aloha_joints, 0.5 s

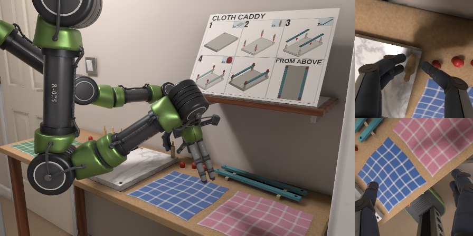R joints 50 -15 138 55 -106 98, 359 -372 172, 34 -6 -94, -61 -77 -17, 126, tips 0 -75 146, 12 74 147, -12 74 147. L joints -24 43 47 30 -75 115, 649 -77 64, -4 12 -99, 8 -99 -12, 28, tips 0 21 145, 12 -22 146, -12 -25 147. Torso joints 665. Base. Camera -332 -792 501, 79 56 -24, 58 -81 1
[-0.419, 0.743, 0.818, 0.530, -1.314, 2.014, 0.22, 0.000, 0.021, 0.145, 0.012, -0.022, 0.146, -0.012, -0.025, 0.147, 0.878, -0.257, 2.409, 0.964, -1.851, 1.708, 1.00, 0.000, -0.075, 0.146, 0.012, 0.074, 0.147, -0.012, 0.074, 0.147, 0.665, 0.000, 0.000, 0.000]

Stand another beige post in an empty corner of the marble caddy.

[-0.418, 0.735, 0.874, 0.524, -1.355, 2.037, 0.24, 0.000, 0.023, 0.145, 0.012, -0.023, 0.146, -0.012, -0.023, 0.146, 0.878, -0.257, 2.409, 0.964, -1.851, 1.707, 1.00, 0.000, -0.075, 0.146, 0.012, 0.074, 0.147, -0.012, 0.074, 0.147, 0.665, 0.000, 0.000, 0.000]
